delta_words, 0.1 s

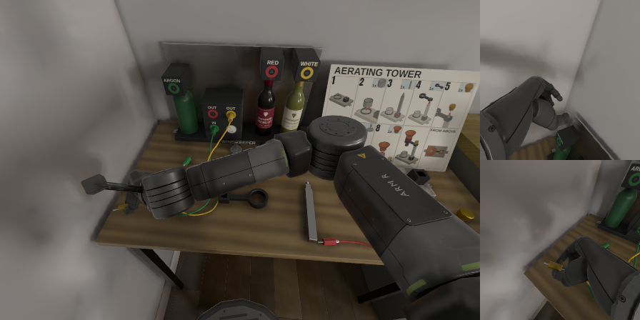R -265 433 248, -54 82 -18, -31 0 95, 4, tips 16 33 124, 16 60 125, 7 44 64, -10 41 57, -22 41 52. L -149 24 471, -3 49 87, 93 34 -16, 17, tips 15 -24 124, 15 -70 125, 7 -44 74, -10 -40 66, -22 -40 59. Base. Head -7 44. Camera 1352, 1 74 68, 100 -1 0

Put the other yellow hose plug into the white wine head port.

R right 34 up 49 cw 7 close 3t501511497i502489497m500501499r500501499l500501499 L right 0 close 1t500500500i500500500m500500500r500500499l500500500 B500500500
